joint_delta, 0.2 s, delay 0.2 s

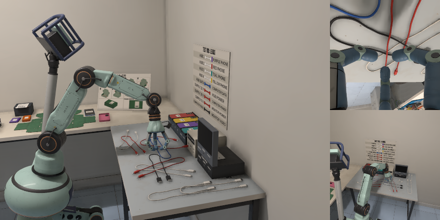R joints 12 14 91 -17 61 90, 486 -175 67, -2 -31 -95, -5 -95 31, 27, tips 0 -22 132, 19 11 133, -18 11 133. Torso joints 74. Base. Camera 209 -1529 710, 22 93 -30, 97 -24 -2

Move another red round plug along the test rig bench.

R582501507563575748499t500500500i500500500m500500500 B500500500
